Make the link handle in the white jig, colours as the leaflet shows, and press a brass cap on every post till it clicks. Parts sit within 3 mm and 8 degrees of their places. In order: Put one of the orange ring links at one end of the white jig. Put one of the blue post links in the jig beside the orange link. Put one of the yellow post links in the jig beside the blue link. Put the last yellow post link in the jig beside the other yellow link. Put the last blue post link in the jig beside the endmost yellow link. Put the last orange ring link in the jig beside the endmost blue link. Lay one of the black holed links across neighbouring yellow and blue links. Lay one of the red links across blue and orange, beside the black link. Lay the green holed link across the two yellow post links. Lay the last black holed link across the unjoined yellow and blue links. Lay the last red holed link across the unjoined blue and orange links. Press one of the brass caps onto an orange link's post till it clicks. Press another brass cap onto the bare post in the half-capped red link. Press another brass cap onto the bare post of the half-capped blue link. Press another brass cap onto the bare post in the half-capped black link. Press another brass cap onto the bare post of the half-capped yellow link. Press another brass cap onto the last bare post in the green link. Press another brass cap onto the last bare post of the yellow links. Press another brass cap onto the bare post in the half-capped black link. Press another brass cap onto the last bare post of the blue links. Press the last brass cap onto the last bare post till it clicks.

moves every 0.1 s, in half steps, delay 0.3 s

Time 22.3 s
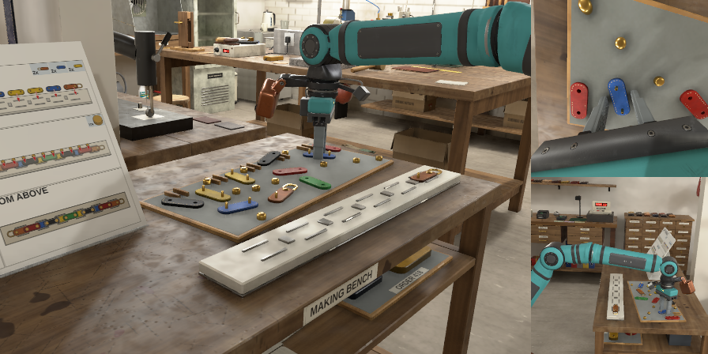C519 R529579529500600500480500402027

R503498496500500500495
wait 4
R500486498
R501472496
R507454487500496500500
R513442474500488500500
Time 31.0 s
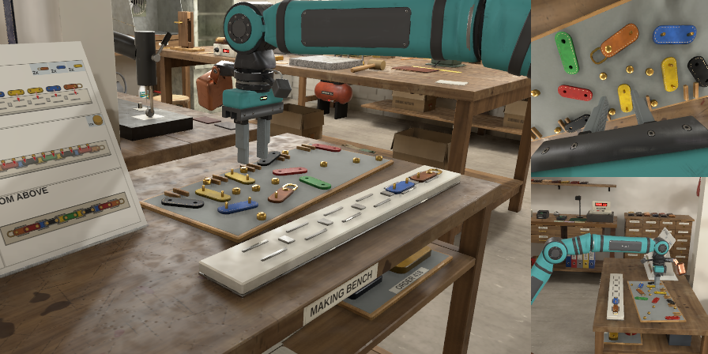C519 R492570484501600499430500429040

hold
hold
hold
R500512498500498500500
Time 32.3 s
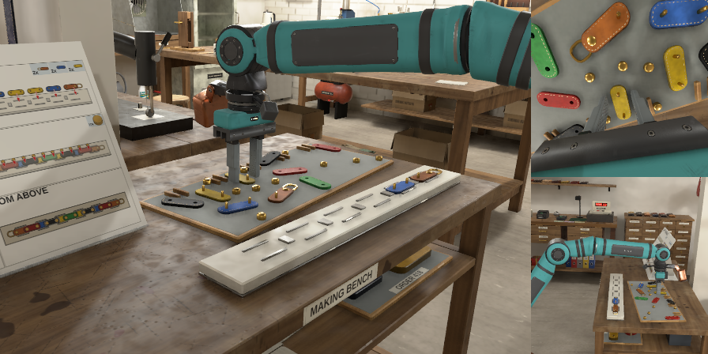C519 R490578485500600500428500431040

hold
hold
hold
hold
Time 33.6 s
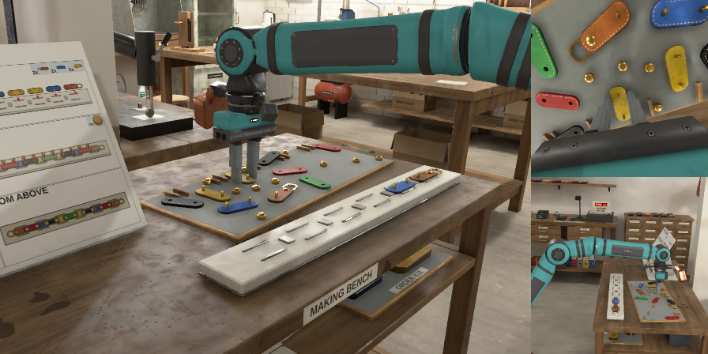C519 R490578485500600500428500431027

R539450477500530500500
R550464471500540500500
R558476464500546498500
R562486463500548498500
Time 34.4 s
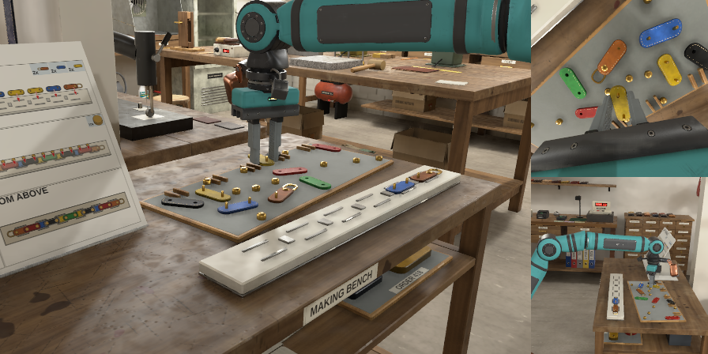C519 R503567477500600500408500461027

R564496461500552500500
R564498461500552500500
R564496461500552500500
R566498462500552498500
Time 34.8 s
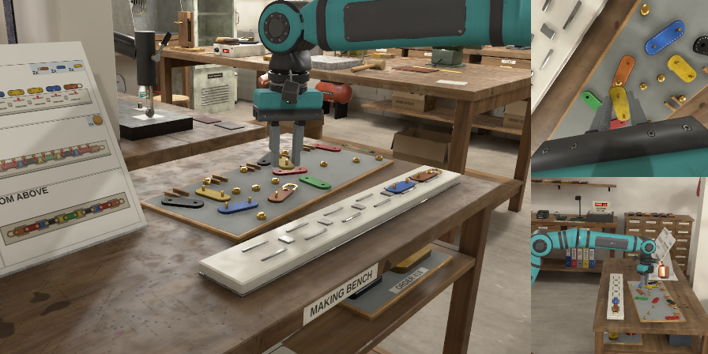C519 R511567473500600500401500484027

R566496462500550498500
R566498462500550498500
R564498461500550500500
R564496461500552500500
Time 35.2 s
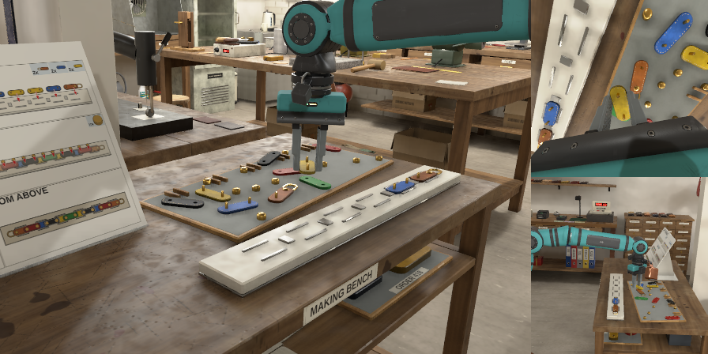C519 R520567467500600500401500511027

R564498461500552500500
R564498461500552500500
R564500461500550500500
R560504464500548500500
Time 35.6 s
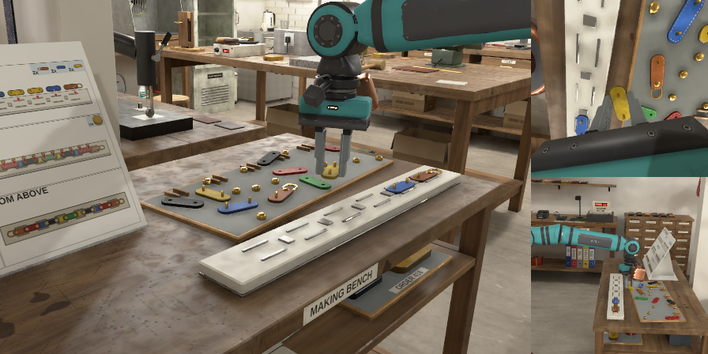C519 R530567462500600500407500537027

R555508468500542500500
R544516474500534498500
R534520480500526498500
R521518488
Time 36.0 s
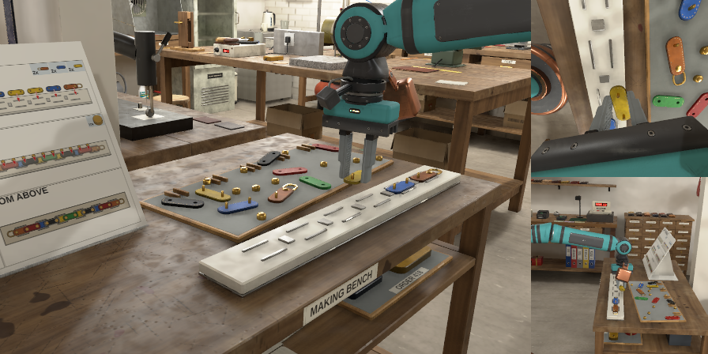C519 R539568456499600500419499559027

hold
hold
hold
hold
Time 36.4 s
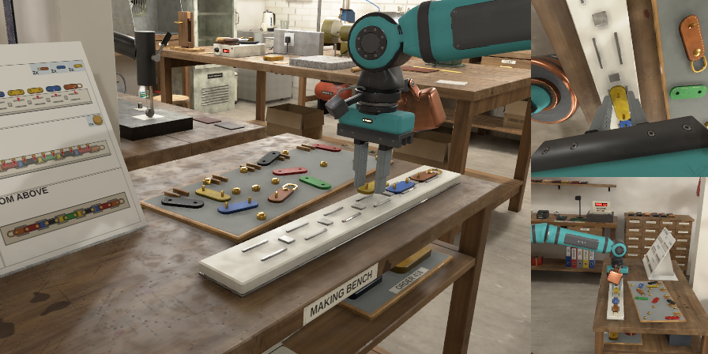C519 R543571454500600500426500568027

hold
R502506498
R502514498500502502500
R500520498
R500520498
R500516498
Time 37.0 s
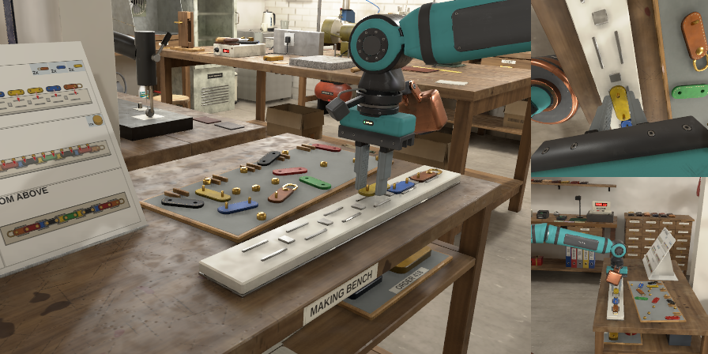C519 R543572454500600500426500568027

R502510498
hold
R502502498
hold
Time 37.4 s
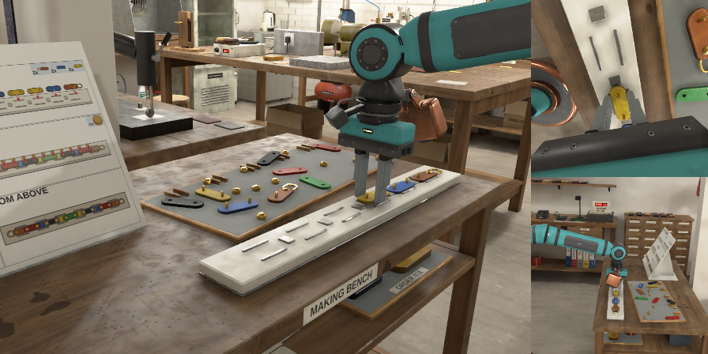C519 R543575454500600500427500568027

hold
hold
R500498498500500500513
hold
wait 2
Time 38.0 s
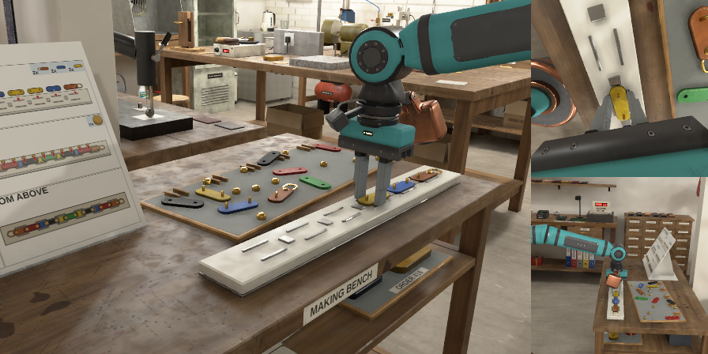C519 R543576454500600500427500568027

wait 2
R502484498
R500470500500498500500
R494460501500494500500
R486456501500488500500
R471464503500478500500
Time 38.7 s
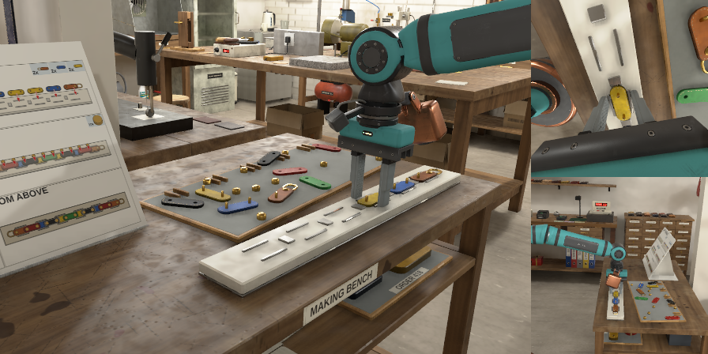C519 R543575454500600500427500568040

R458470504500468500500
R446478506500460500500
R437486509500454500500
R433492508500450500500
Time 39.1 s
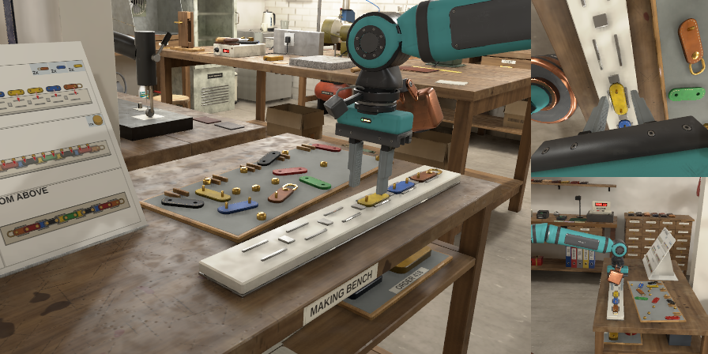C519 R540569454500600500423500563040

R431494509500448500500
R429498509500448500500
R429498509500448502500
R429498509500448502500
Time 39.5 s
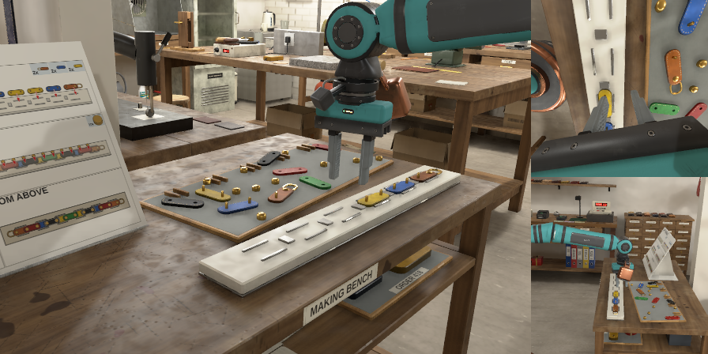C519 R531567456500600500410500543040

R429498509500446502500
R429498509500446500500
R429498509500446500500
R429498509500448500500
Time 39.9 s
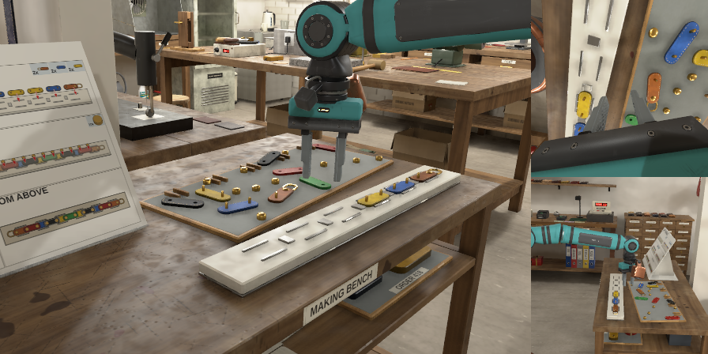C519 R520567457500600500402500518040

R429498509500448502500
R429498509500448502500
R429498509500448502500
R429498509502448502500
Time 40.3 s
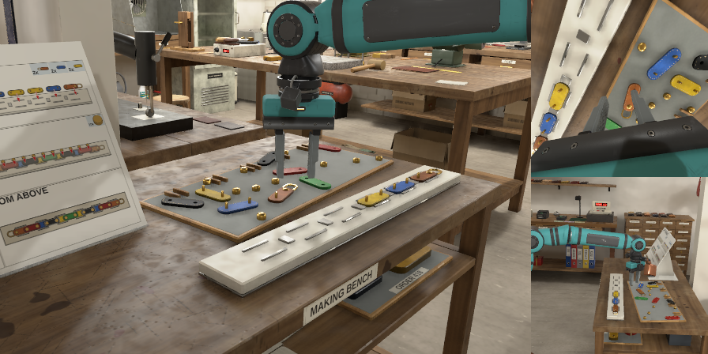C519 R510567459501600500401501490040

R431498509500448500500
R431498509500448500500
R431498509500448500500
R429500509500448502500
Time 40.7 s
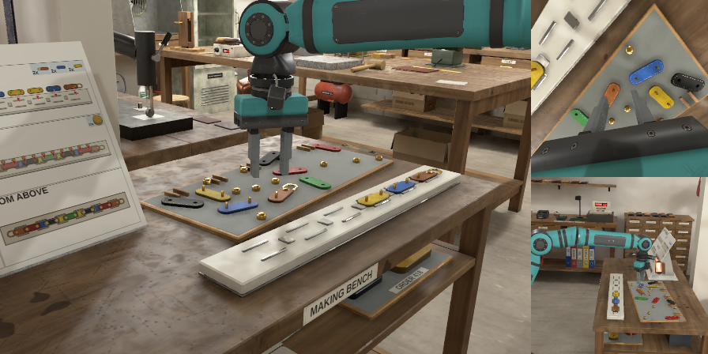C519 R499567460500600500407500463040

R429500509500448502500
R435504508500450502500
R442510507500456500500
R454520506500464500500
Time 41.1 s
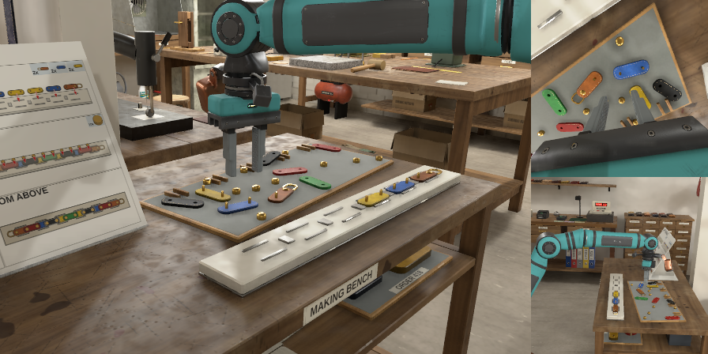C519 R488567462500600500420500440040

R467526504500474500500
R479522502
hold
hold
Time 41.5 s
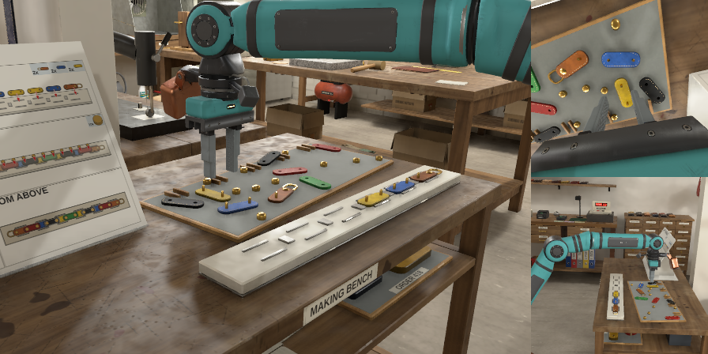C519 R479570463501600500436500423040

hold
hold
R502512498
R502526498
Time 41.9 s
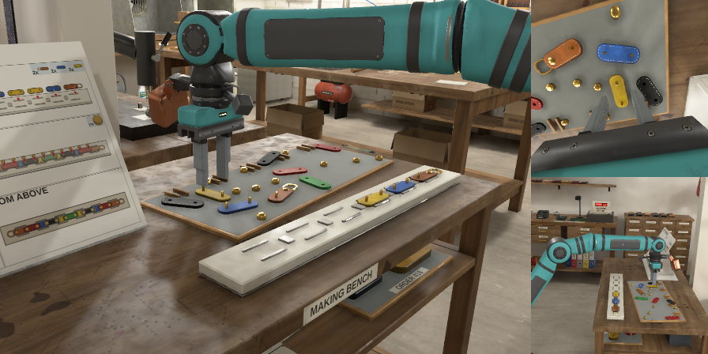C519 R477572464500600500440500420040

R502534498
R502532498
R502522500
R502514500
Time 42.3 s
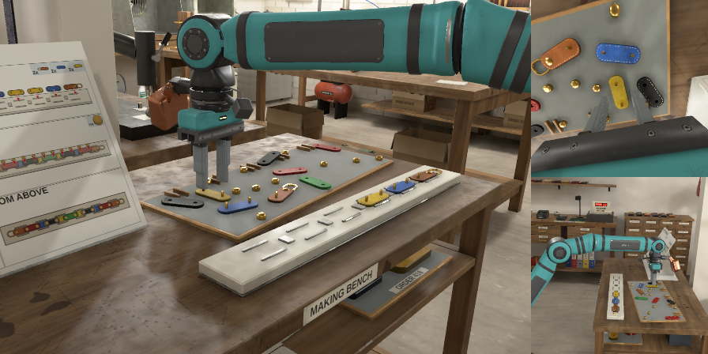C519 R477575464500600500440500420040

hold
hold
hold
R502498498500500500484
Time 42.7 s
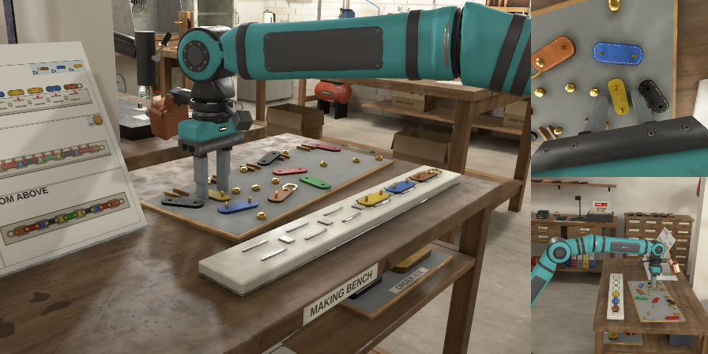C519 R477578464500600500440500420040

hold
hold
hold
R502498498500500502495
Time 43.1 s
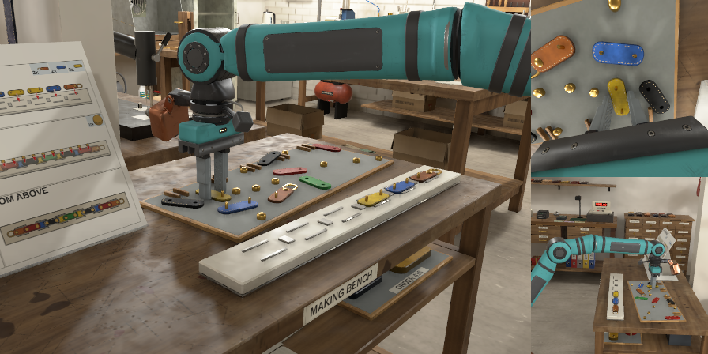C519 R477579464500600500440500420027

hold
hold
R500498498502500500500
hold
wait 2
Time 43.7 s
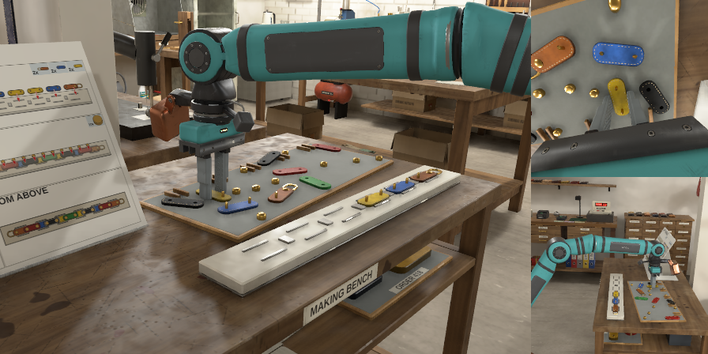C519 R478579464500600499440499420027

R502486500
R502474498
R509456496500494500500
R518444491500488500500
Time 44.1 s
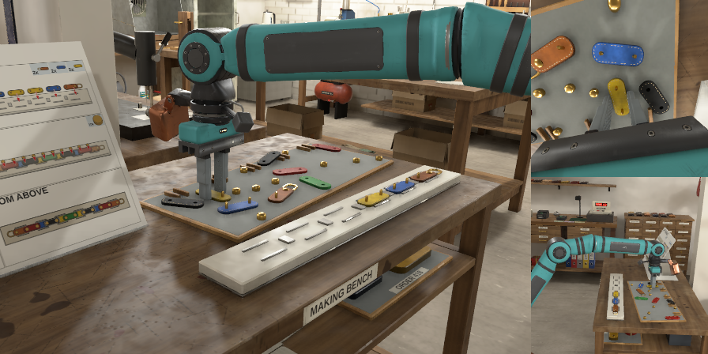C519 R477578464500600500440500420027

R531444486500476500500
R542450481500468500500
R555462476500458500500
R562476471500452500500
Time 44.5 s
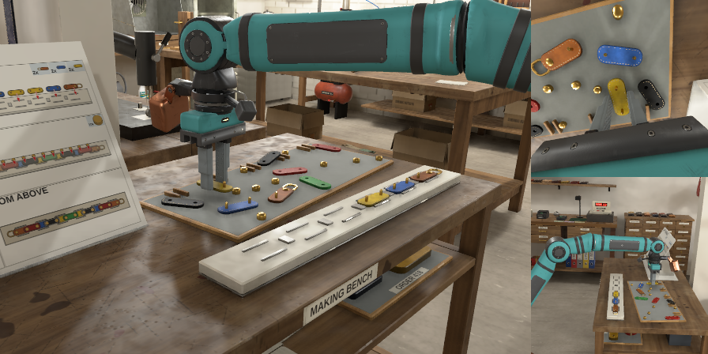C519 R479572463500600500444500417027

R569486470500448500500
R571492469498446500500
R571496469498444500500
R571498469498444500500
